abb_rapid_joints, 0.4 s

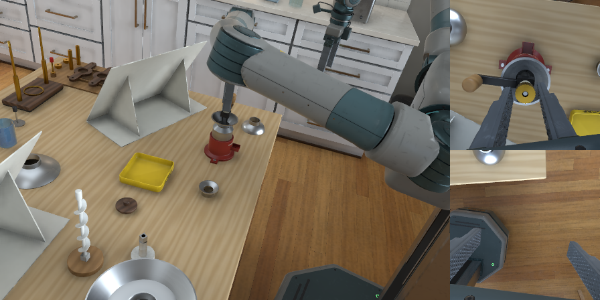R joints -19 126 19 131 115 -66 48, 419 -369 258, 0 0 -100, 0 -100 0, 128. L joints 102 11 -102 85 -77 82 -81, 625 -24 191, 0 0 -100, -46 89 0, 37. Torso joints 652. Base. Camera 218 970 791, 29 -76 -59, -88 -45 14
T_ROB_R: MoveAbsJ [-18.6,126.1,18.8,131.2,114.7,-65.7,47.8], vmax, fine, tool0;
T_ROB_R: g_MoveTo 128.0;
T_ROB_L: MoveAbsJ [102.3,10.6,-101.6,85.1,-77.2,81.7,-80.5], vmax, fine, tool0;
T_ROB_L: g_MoveTo 37.1;
Set_torso [652.1];
Set_base [0.0,0.0,0.0];

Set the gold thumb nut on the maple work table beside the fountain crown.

T_ROB_R: MoveAbsJ [-18.7,126.1,18.7,131.3,114.7,-65.6,47.8], vmax, fine, tool0;
T_ROB_L: MoveAbsJ [100.4,10.7,-98.7,84.9,-79.5,84.4,-123.0], vmax, fine, tool0;
Set_base [-0.1,0.0,0.0];
